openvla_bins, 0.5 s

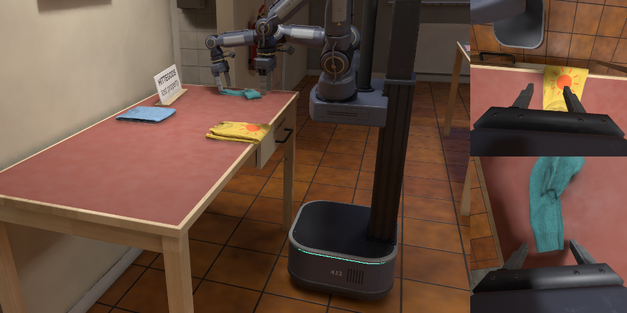R -52 -353 2221, 24 93 28, -41 36 -84, 85. L 114 -246 1626, 2 92 39, -34 37 -86, 60. Base. Camera 1364, -2 -92 -38

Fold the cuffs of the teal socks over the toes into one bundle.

129 143 133 128 126 126 198 128 128 128 128 128 128 139 128 128 128
